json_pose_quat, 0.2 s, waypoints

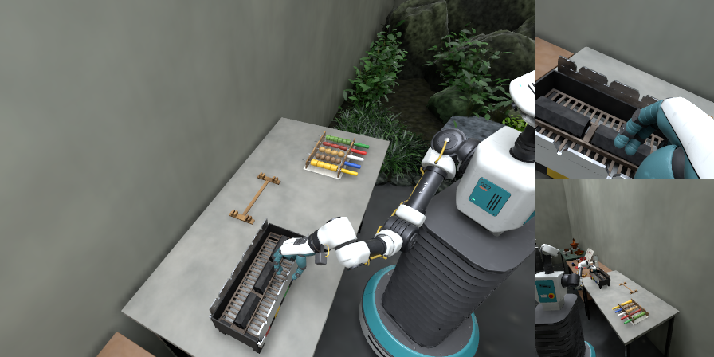R 676 -204 187, 33 11 -94, 54 -84 9, 32, tips 15 23 124, 23 70 125, 7 70 125, -10 40 66, -21 39 60. Base. Camera 925 181 1030, -35 -63 -69, -84 53 -6
{"arm": {"position": [0.676, -0.204, 0.187], "rotation": [0.004, -0.942, -0.284, -0.178], "gripper": 0.032, "thumb": [0.015, 0.023, 0.124], "index": [0.023, 0.070, 0.125], "middle": [0.007, 0.070, 0.125], "ring": [-0.010, 0.040, 0.066], "little": [-0.021, 0.039, 0.060]}, "base": [0.000, 0.000, 0.000]}

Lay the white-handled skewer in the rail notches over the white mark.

{"arm": {"position": [0.676, -0.204, 0.202], "rotation": [0.004, -0.942, -0.283, -0.178], "middle": [0.007, 0.071, 0.125], "little": [-0.021, 0.038, 0.059]}}
